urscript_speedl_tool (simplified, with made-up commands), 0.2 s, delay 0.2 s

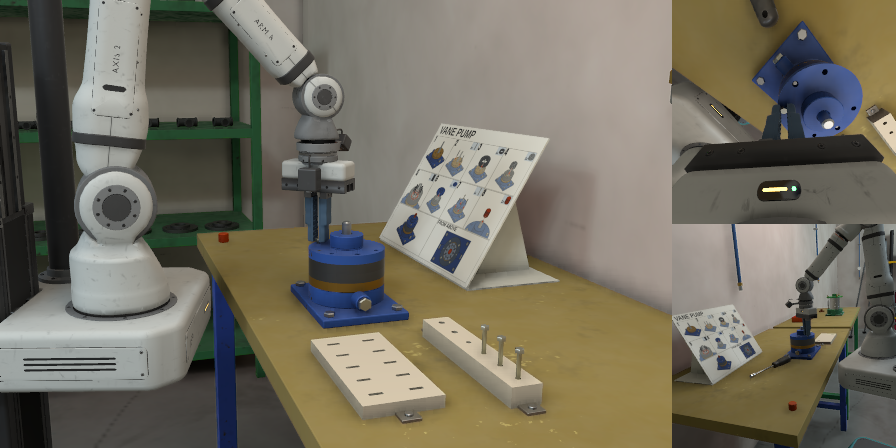R -28 253 1140, 0 100 0, 93 0 -38, 9. Base. Camera 368, 0 20 98, 100 0 0

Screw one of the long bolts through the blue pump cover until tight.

speedl(in_tool([-0.001, -0.002, 0.001, -0.03, -0.01, 1.05]), a=5)
rq_move(255)
set_base([0.000, 0.000, 0.00])
